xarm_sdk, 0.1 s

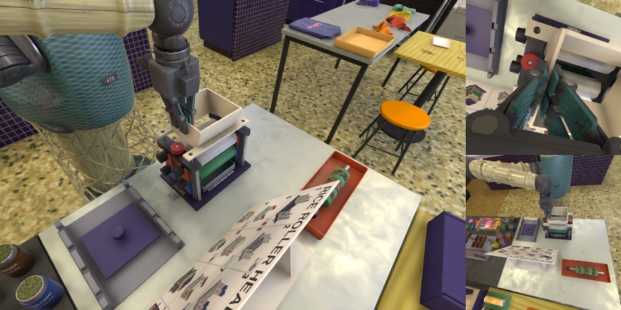R 616 -111 1091, 0 0 -100, 21 98 0, 4. Base. Camera 914 -417 1432, -32 60 -73, 86 51 5
arm.set_servo_cartesian([615.6, -110.9, 1091.3, -179.9, 0.1, 167.8])
arm.set_gripper_position(30)
base.move(0.0, 0.0, 0.0)

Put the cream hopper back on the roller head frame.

arm.set_servo_cartesian([614.8, -111.0, 1084.1, -181.4, 0.1, 167.3])
arm.set_gripper_position(0)
base.move(0.1, 0.0, 0.0)
